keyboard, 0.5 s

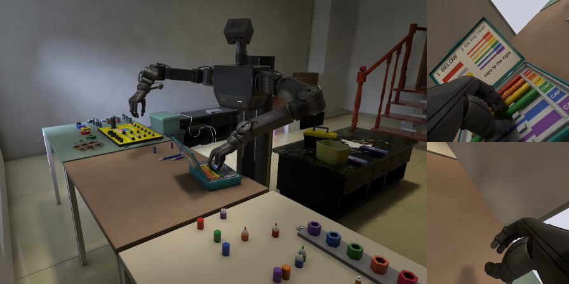R -353 300 1333, 0 100 0, -53 0 -85, 22, tips 13 23 104, 20 57 105, 5 57 105, -8 34 56, -18 33 50. L 7 474 1101, -23 97 -11, 87 26 43, 17, tips 13 -23 105, 20 -53 105, 5 -53 105, -9 -35 48, -18 -34 44. Base. Camera 517, 0 31 95, 100 0 0

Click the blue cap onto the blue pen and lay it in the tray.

R> d11 f16 s4 q7 L> r24 ring 0 1 5 little 0 0 4
